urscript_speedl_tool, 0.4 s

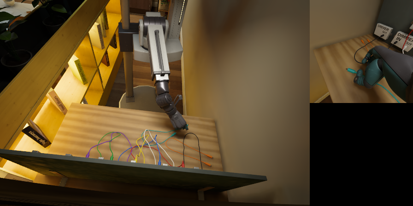R 260 844 457, 42 88 20, 43 0 -90, 8, tips 18 29 104, 18 67 105, 6 36 86, -9 31 78, -18 32 70. Base. Camera 899, 8 81 58, 100 -9 0

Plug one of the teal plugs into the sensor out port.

speedl(in_tool([-0.001, 0.001, 0.015, 0.00, 0.00, 0.00]), a=5)
rq_move(234)
set_thumb([0.000, 0.000, 0.000])
set_index([0.000, 0.000, 0.000])
set_middle([0.000, 0.000, 0.000])
set_ring([0.000, 0.000, 0.000])
set_little([0.000, 0.000, 0.000])
set_base([0.000, 0.000, 0.000])
